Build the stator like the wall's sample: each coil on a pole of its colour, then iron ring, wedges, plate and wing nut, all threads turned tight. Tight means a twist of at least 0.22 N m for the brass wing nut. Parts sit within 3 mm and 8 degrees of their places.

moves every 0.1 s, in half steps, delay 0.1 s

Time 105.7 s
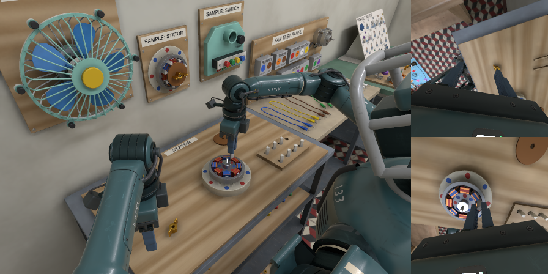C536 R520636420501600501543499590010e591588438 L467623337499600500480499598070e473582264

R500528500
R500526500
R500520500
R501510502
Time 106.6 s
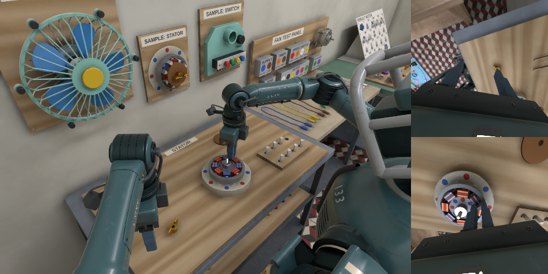C536 R520642420501600501543499590018e592591439 L467623337499600500480499598070e473582264

R500500500
hold
hold
R500490500
R503480500
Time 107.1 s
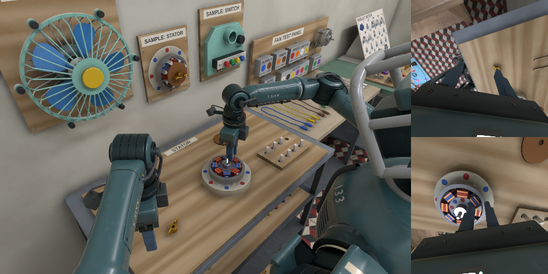C536 R520641420501600501543499590023e592591439 L467623337499600500480499598070e473582264

R515482506500502500500
R529488513500506500500
R550492521500510500500
R571496530499512498500
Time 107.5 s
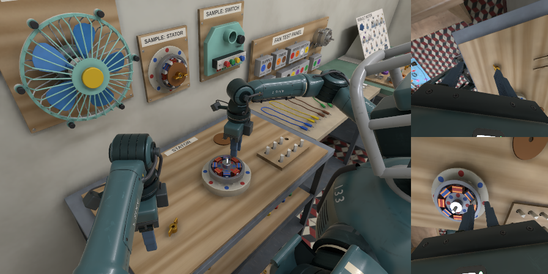C536 R527638423501600501547499588023e598590441 L467623337499600500480499598070e473582264

R589498536499514498500
R600498540500516500500e600498522
R604498542500516500500
R604498542499518498500
